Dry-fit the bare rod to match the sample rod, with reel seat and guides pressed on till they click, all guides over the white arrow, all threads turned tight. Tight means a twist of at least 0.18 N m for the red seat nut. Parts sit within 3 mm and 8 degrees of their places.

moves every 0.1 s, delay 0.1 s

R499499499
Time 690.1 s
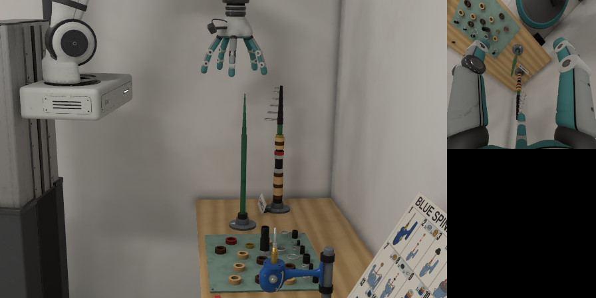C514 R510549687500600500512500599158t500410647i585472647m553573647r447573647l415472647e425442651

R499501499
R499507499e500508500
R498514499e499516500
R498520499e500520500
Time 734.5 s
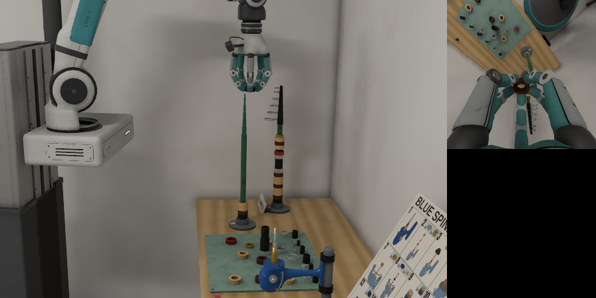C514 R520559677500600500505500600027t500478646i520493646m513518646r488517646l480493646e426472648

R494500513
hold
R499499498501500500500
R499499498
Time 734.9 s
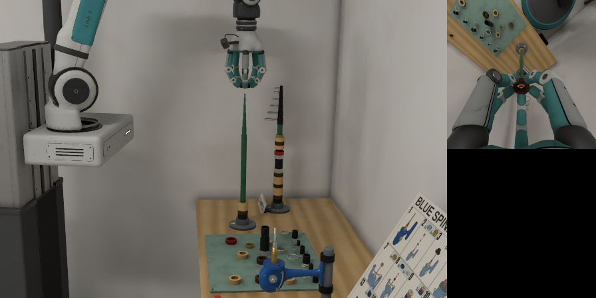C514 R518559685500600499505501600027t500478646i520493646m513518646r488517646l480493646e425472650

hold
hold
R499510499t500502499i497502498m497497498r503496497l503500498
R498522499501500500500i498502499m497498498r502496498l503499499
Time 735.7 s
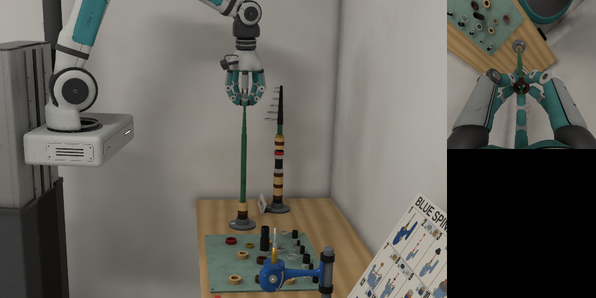C514 R518573685500600510505490599027t500478647i521493646m512518646r487517646l479493646e427472649

R499529495518500499500i498501499r502498499
R499526495518500499500l501500499
R498517495518500499500r502498499
R498506495519500499500
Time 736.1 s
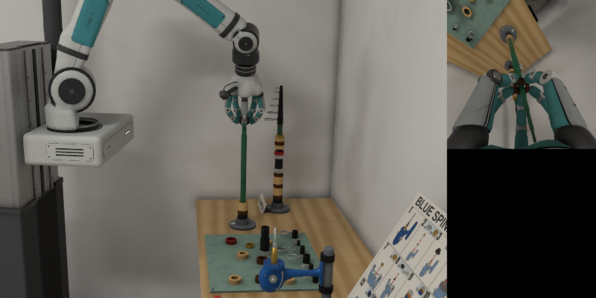C514 R517586684501593536504464593027t500478647i521493646m512518646r487517646l479493646e431473647

R499501495519500499500
R499501496518500499500l502501500
R499501496518500499500t500501499i499500500m499498499
R498501496519500499500
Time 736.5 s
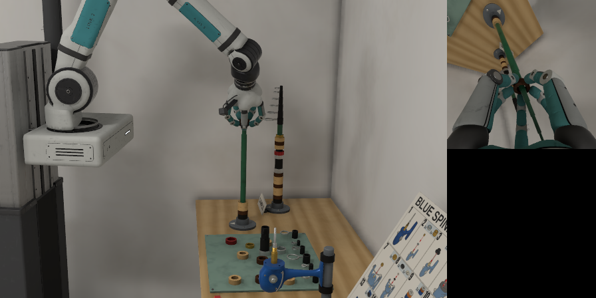C514 R518587683502580560504440580028t500478647i521494646m513519646r487518646l479493646e435474643

R498501496519500499500
R499502496518500499500
R499510497513500500500
R498519498507500500500
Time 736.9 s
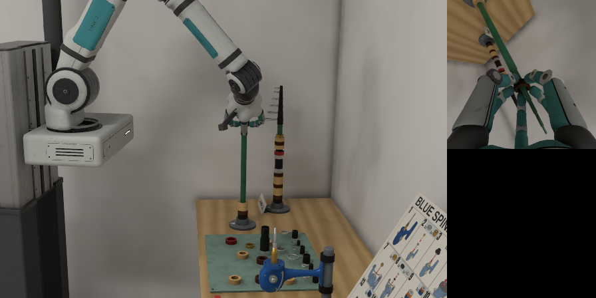C514 R518588682504561579503421561027t500479646i521493646m513518646r488517646l479493646e442477638

R498524499i498501499r501499500
R498526500t500501500l501500499
R498528500499500500500
R498531500497500500500
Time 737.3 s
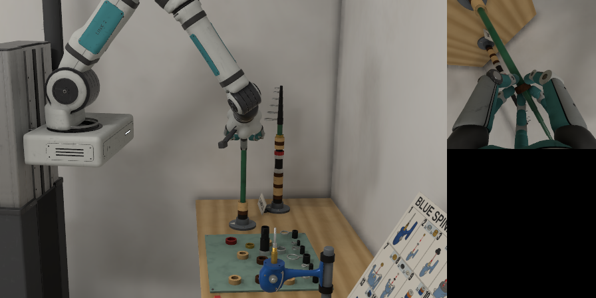C514 R518599682504558582503418558026t500480646i520494646m513518646r487517646l480493646e450482637

R498540500494500500500
R499547500492500500500
R499550500491500500500
R499551500491500500500
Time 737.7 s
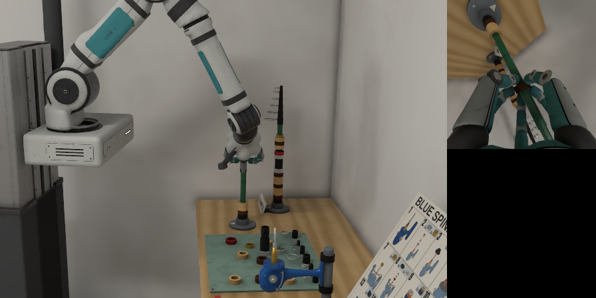C514 R518618683503565576503424565027t500480646i520494646m513518646r487518647l480493646e460489637

R499550500491500500500
R498547500491501500500
R498537500492501500500
R499526499495500500500
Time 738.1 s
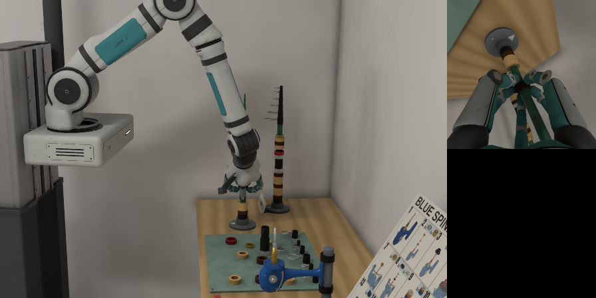C514 R517640683503574567504433574026t500480646i520494646m513517646r487517646l480493645e471500640

R499516499497500500500t500497500i502499500m501501500r500500499l498500500
R499508499t500492501i507498501m504505501r496505500l493498501
Rt500489501i510496501m506508501r494508500l490497501
Rt500491501i509497501
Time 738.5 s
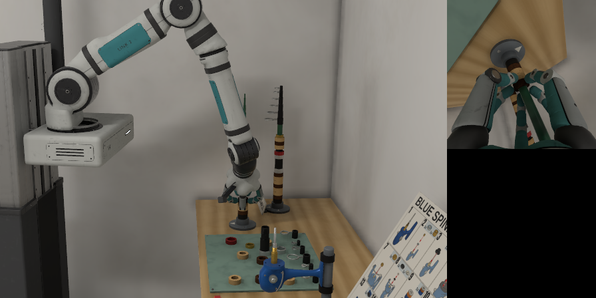C514 R517646683503577564504436577034t500475646i523493646m515520646r485520646l476492646e474505642

Rt500495500
hold
R499499498
R498496490499500500500
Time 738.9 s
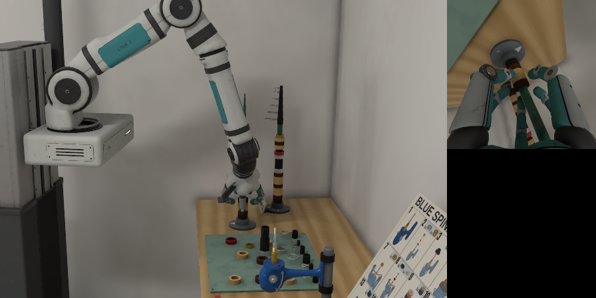C514 R517646683503577564504436577048t500468647i530490647m519526647r481526646l470490647e474505642

R498491480497500500500t500501500
R500487471494498500500i499500500
R503487466491496500500
R506491470489493500500
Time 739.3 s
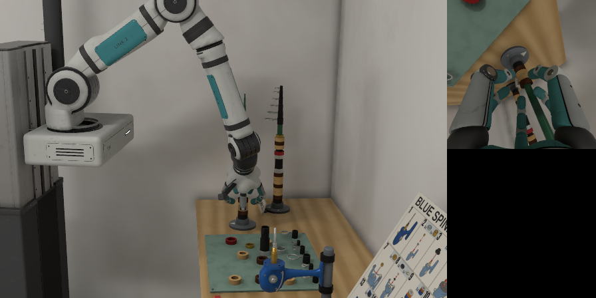C514 R517643673502581559502441581047t500469647i530490647m519526647r481526646l470490647e472501638

R510496477487490500500
R512498481486488499500
R512499483487488498500
R511499483487488498500
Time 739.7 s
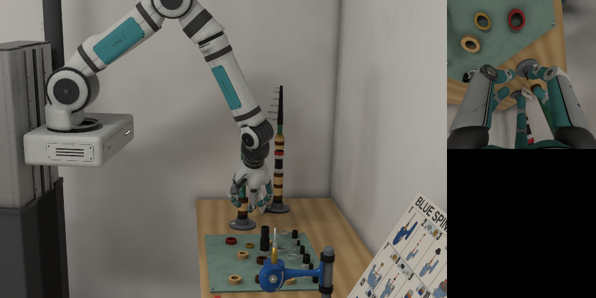C514 R522641662495591542488458590047t500469647i530490647m519526647r481526646l470490647e470499638

R511499482487489498500
R511499482487489497500
R511499483487488496500
R510499483487488495500
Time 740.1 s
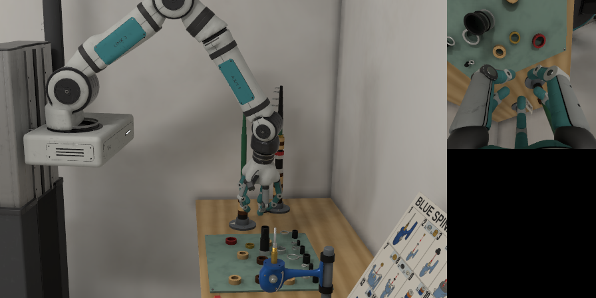C514 R527642654493597523471476593047t500469647i530490647m519526647r481526646l470490647e470499640

R510500483488489495500
R509506484489489495500
R507513486490491495500
R505519491494495496500
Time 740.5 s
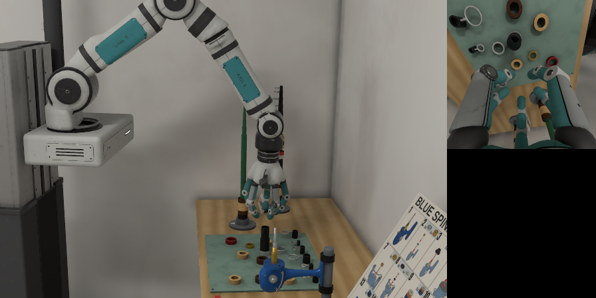C514 R532644646497600504454495589047t500469647i530490647m519526647r481526646l470490647e471500642

R501520496497498498500
R499512499499499499500
hold
hold
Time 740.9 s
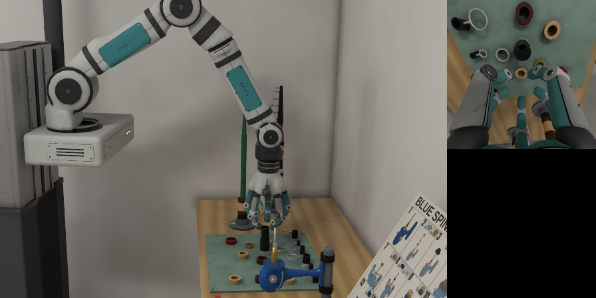C514 R533651645500600500451500587047t500469647i530490647m519526647r481526646l470490647e474504643

R499499499
hold
hold
R499507499
R499515498
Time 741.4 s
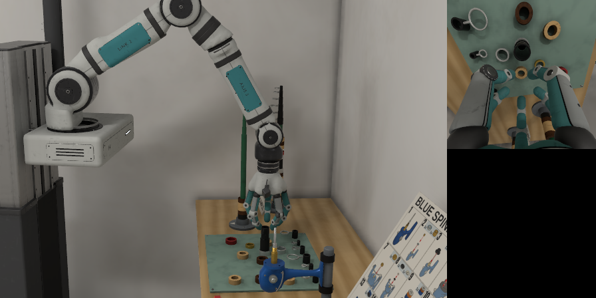C514 R533651645500600500451500587047t500469647i530490647m519526647r481526646l470490647e474504643

R499521498
R499523499t500502500i498501500m499498500r501499500l501501500
R499521499t500505500i494502500m497496500r503496500l505502500
R499517499t500508500i491503500m495493500r505493500l508503500
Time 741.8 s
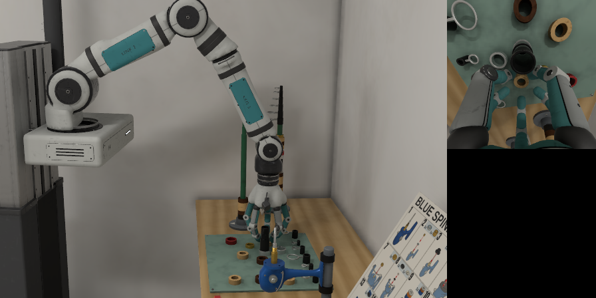C514 R533661644500600500451500587045t500470647i529491647m519525647r482525646l470490647e478511643

R499509499t500508500i494502500m493491500r506492500l510503500
Ri494502500m496496500r503496500l505502500
Rt500505500i496502500m497496500r503496500l505502500
R499498499t500502499i496501498m498497498r502498499l503501498
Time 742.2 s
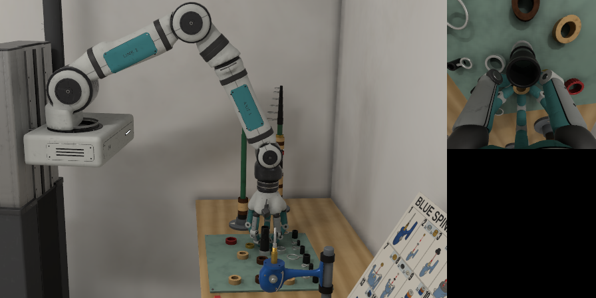C514 R533664644500600500451500587029t500478647i521493647m513518647r486519647l478493647e480514643

R499489499t500504497i494502496m496494496r504495496l507502496
R499478500
R499465500t500503498r503496497
R498456501500501500500i496502498l505501498
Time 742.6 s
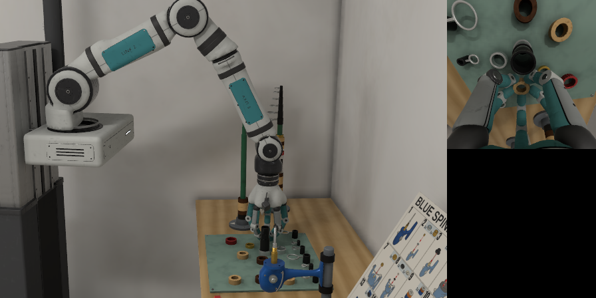C514 R533658644500600500451500587027t500479646i520493646m513517646r487517645l479494646e478511643

R498451503500502500500
R497450505500504501500r502496499
R496450507500505501500
R496450510500506501500
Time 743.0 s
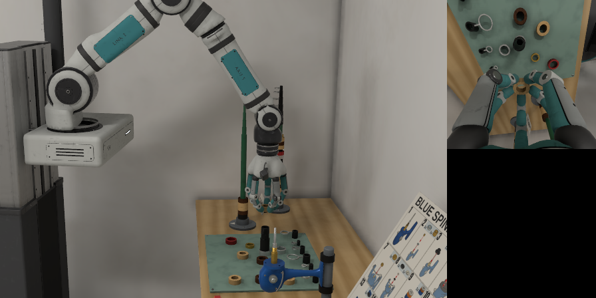C514 R532636646500600500455500589027t500479646i520493646m513517646r487517646l479493646e468497643

R494450513500508500500
R493451514500509500500
R493451514500509501500
R493452514501510501500
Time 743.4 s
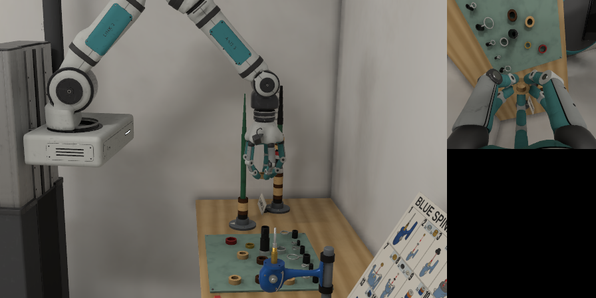C514 R530614652500600500466500594027t500479646i520494646m513517646r487517646l479493646e455485645

R494452515501510500500i496501498r504497498l506502497
R493451515500509500500
R493451514500509501500
R494452515500509501500
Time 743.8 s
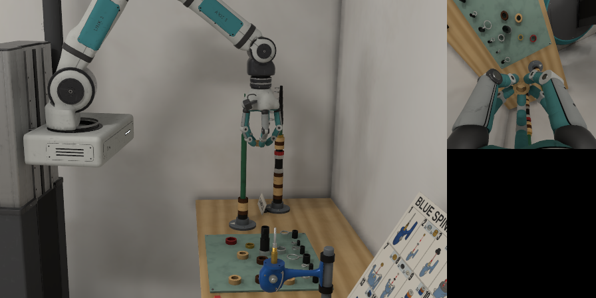C514 R527593659501600500481500598027t500479646i520493646m513517646r487517646l479493646e442478646

R494452515500510501500
R493452515500510500500
R492452517501509500500
R491456521501508500500
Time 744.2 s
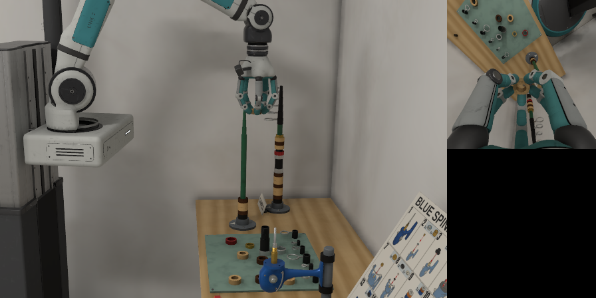C514 R525572667500600500496500600027t500479646i520493646m513517646r488518646l479493646e432474647

R488467528500507501500
R486478534500504501500
R487489531500502500500m496496498r502496498
R490497522
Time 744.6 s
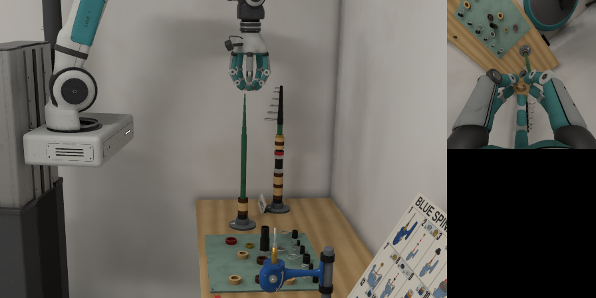C514 R520559680500600500504500600027t500479646i520493646m513517646r488518646l479493646e426472648

R494500511
hold
hold
hold
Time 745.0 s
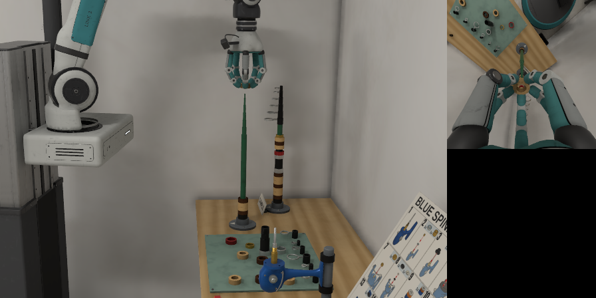C514 R518559685500600500505500600027t500479646i520493646m513517646r487517646l479493646e425472650

hold
hold
R498510499i497502499m497496498l505501498
R498521499501500500500t500502499i498502499r502497498l504501498
R498529499504500500500m498497498
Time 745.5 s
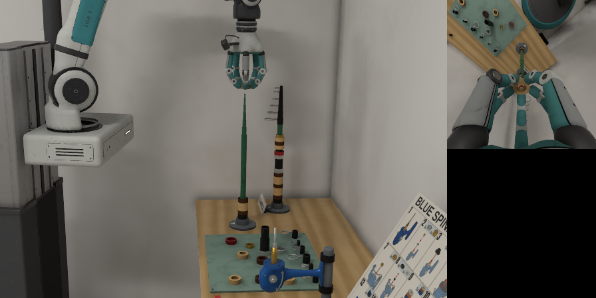C514 R518561685500600500505500600027t500479646i520493646m513517646r487517646l479493646e426472650

R498533498509500500500r502498499l503501499
R498532497513500499500i498501500m498497499
R498530496516500499500t500502500r501498499
R498529495518500499500
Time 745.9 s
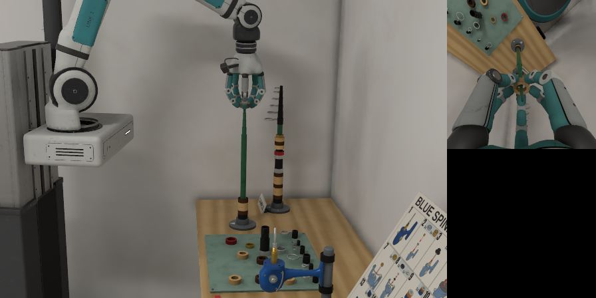C514 R518575685500599512505488599027t500479646i520494646m513518646r487518646l479493646e428472649

R498527495519500499500l503501499
R498517495518500499500i498500499
R499506495518500499500m498498499
R499501496518500499500r502499499
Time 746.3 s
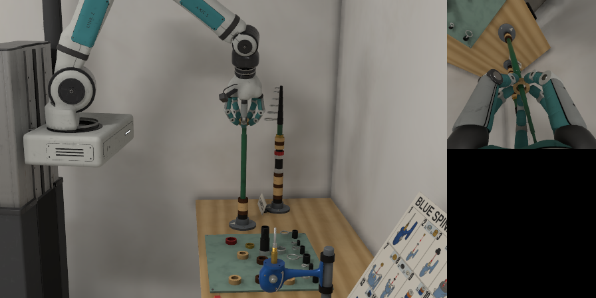C514 R517586684501592538504462592027t500478647i520493647m513518647r487517646l479493646e432473646

R498501496518500499500
R498501496518500499500i499501499
R498502496518500499500
R499502496518500499500
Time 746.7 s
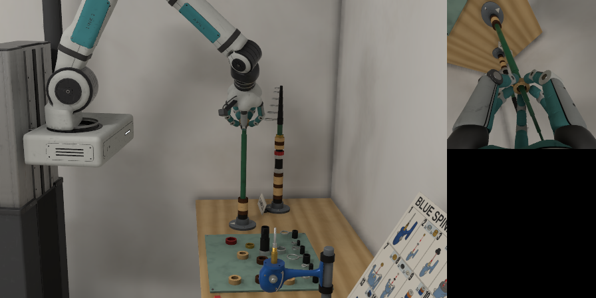C514 R517587683502578562504438578028t500479647i520493647m513518647r487518646l479494646e435475642

R499502496518500499500
R498508497514500499500
R498516498509500500500t500501499m497496497r501496498l502500499
R498523498505500500500
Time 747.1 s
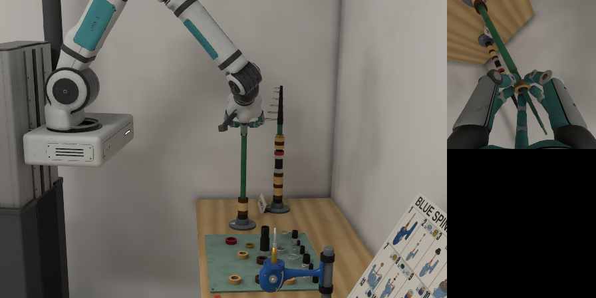C514 R517588683504561580502420560030t500479646i520494646m514520648r487520647l480494646e443478638

R499525499t500501500i497501499m498497499r501498500l502501499
R498526500499500500500
R498528500497500500500
R499535500495500500500r502498499
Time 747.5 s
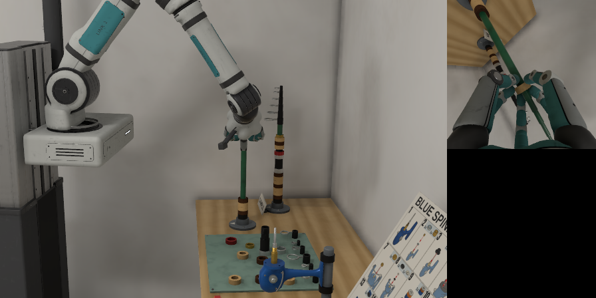C514 R517599682504557582503418557025t500481646i519494646m512517646r487517646l480494646e452483637

R499544500492500501500l502501499
R499549500491501501500
R498550500490501500500
R498549500490500500500
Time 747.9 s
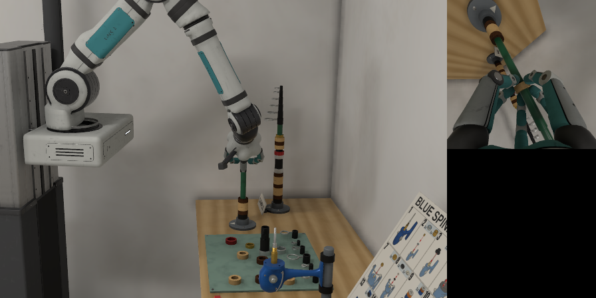C514 R517618682503565576503424565026t500481646i519494646m513517647r486518647l480493646e461491638

R498545500491500500500
R499536500492500500500
R499526500494500500500
R499516500t500497500i502499500m500501499r500500499l499500500
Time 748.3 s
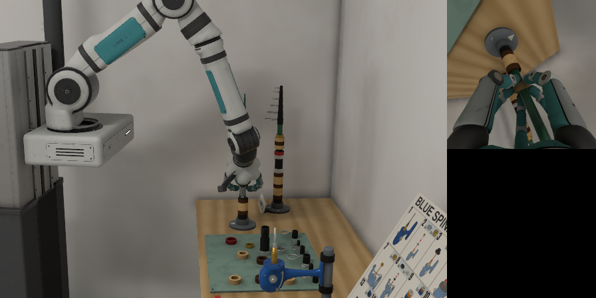C514 R517638683502575566504433575025t500481646i519494646m512517647r487518646l480493646e471500641

R499508499t500491501i507498501m504506500r497505500l494498501
Rt500485502i511496501m507508500r495507500l490497501
Rt500483504m507507501r495507501
Rt500480505i506498500m505505500r495505500
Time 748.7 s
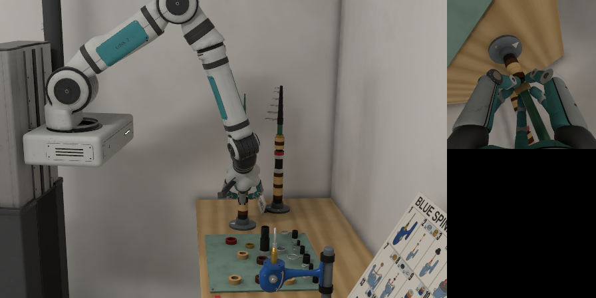C514 R517643682502576565504435576031t500483642i524492646m515522646r485522646l475492647e473503641

Rt500478507m502502500r498502500
Rt500496501l499499500
R498497498t500503500m499499500r501499500
R498494489498500499500t500505499i496501499m498497499r502497499l504501499
